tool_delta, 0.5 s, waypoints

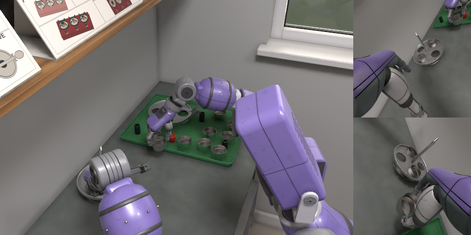R -69 848 1088, -6 99 13, -88 1 -48, 33, tips 15 14 125, 14 78 125, 6 46 63, -10 43 55. L -183 726 685, -1 100 0, 51 0 -86, 66, tips 15 9 124, 15 -101 125, 6 -44 74, -10 -40 66. Base. Camera 952, 0 57 82, 100 0 0

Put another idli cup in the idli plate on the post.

R569667487497501479485t500512498i501488499m500499501r500500500 Lt500499500i500498500m500500500r500500500 B500500500
